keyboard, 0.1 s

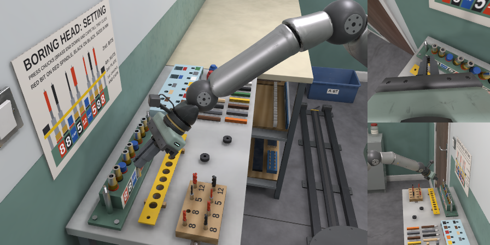R -119 547 592, -70 65 -29, -38 0 93, 6. Base. Camera 1515, -1 59 81, 100 2 0

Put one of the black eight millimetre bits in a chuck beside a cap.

> a19 r7 w7 e2 x6
